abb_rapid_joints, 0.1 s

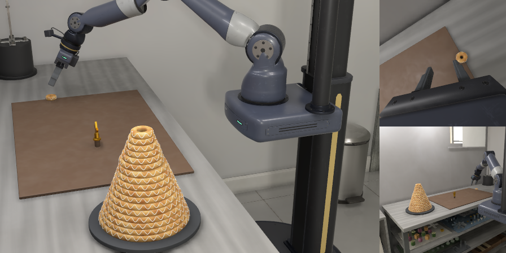R joints 33 65 45 15 43 -28, 693 -357 102, 48 -10 -87, -22 -98 -1, 52. Torso joints 526. Base. Camera 808 1578 725, -28 -88 -39, -95 30 0
MoveAbsJ [32.6,65.2,44.9,15.0,43.2,-28.5], vmax, fine, tool0;
g_MoveTo 52.0;
Set_torso [526.5];
Set_base [0.0,0.0,0.0];

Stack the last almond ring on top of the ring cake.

MoveAbsJ [35.6,72.7,33.7,14.8,46.0,-29.0], vmax, fine, tool0;
Set_base [0.0,-0.3,0.0];
